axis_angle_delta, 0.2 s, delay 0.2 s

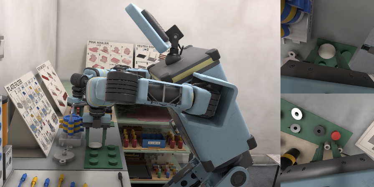R 545 -284 18, 0 0 -100, 80 60 -1, 25. L 450 74 29, 0 0 -100, -100 0 0, 55. Base. Camera 467 1206 484, -16 -97 -20, -99 14 9

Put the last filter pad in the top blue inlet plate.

right position: 0.0 0.0 -0.3; rotation: 0.00 0.00 1.00 0.5
left position: 0.0 0.0 0.0; gripper: 5.2
base: 0.0 0.0 0.0
